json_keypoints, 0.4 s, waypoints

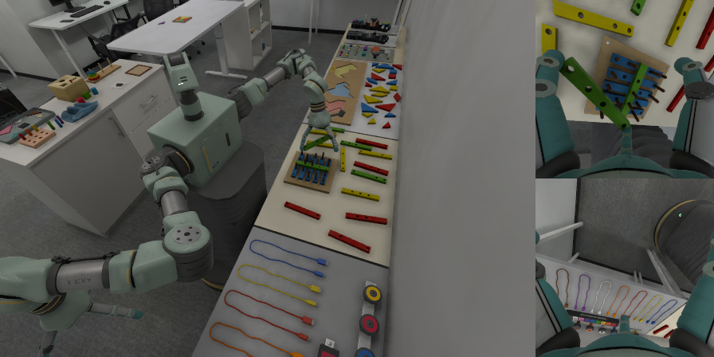R 165 -586 197, 0 0 -100, 0 100 0, 142, tips 0 -108 127, 96 55 129, -96 55 129. L 391 310 123, 30 -17 -94, 82 -45 35, 142, tips 0 80 146, 81 -41 141, -80 -40 142. Base. Camera 621 -488 838, -36 55 -75, 87 49 -5
{"right": {"points": [164.9, -586.6, 317.3, 164.6, -667.5, 197.2, 164.6, -505.4, 197.4], "thumb": [0.0, -108.1, 127.4], "index": [95.7, 55.2, 128.7], "middle": [-95.7, 55.2, 128.7]}, "left": {"points": [355.4, 330.8, 235.5, 458.2, 274.0, 150.9, 324.7, 346.9, 94.9], "thumb": [0.0, 80.3, 145.7], "index": [81.4, -41.5, 141.1], "middle": [-79.6, -40.5, 142.2]}, "base": [0.0, 0.0, 0.000]}

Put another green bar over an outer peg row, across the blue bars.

{"right": {"points": [164.6, -586.6, 317.4, 164.4, -667.5, 197.3, 164.4, -505.4, 197.5], "thumb": [0.0, -108.8, 126.7], "index": [95.9, 55.4, 128.4], "middle": [-95.9, 55.4, 128.4]}, "left": {"points": [360.4, 325.6, 234.0, 438.7, 238.4, 148.9, 336.4, 351.3, 93.5], "thumb": [0.0, 81.0, 145.4], "index": [66.4, -38.2, 147.5], "middle": [-65.0, -37.5, 148.0]}, "base": [0.0, -0.1, 0.000]}
